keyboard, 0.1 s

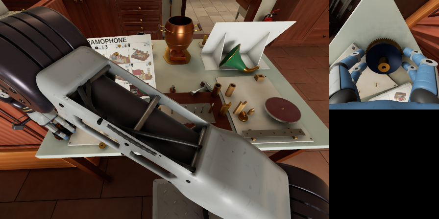R -448 536 310, 10 100 1, -81 7 58, 88, tips 18 -52 147, 18 52 147, -18 52 147, -18 -52 147. Base. Head -3 53. Camera 554, 0 79 61, 100 0 0

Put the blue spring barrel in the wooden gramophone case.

> x6 thumb 0 3 0 index 0 -3 0 middle 0 -3 0 ring 0 3 0
